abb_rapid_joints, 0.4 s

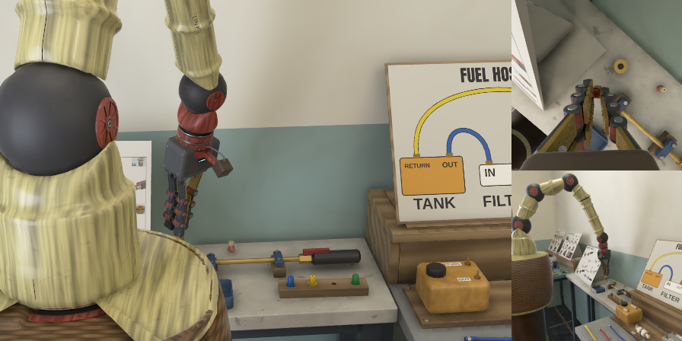R joints 14 29 35 93 42 21 -101, 595 -75 115, 17 20 -97, 74 -67 0, 9. Torso joints 413. Camera -774 -200 748, 93 -1 -36, -2 -100 -1
MoveAbsJ [14.2,28.9,35.4,92.7,41.6,20.5,-100.8], vmax, fine, tool0;
g_MoveTo 9.0;
Set_torso [412.9];

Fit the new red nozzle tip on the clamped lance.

MoveAbsJ [14.2,28.9,35.7,92.6,42.0,20.3,-101.1], vmax, fine, tool0;
g_MoveTo 28.1;
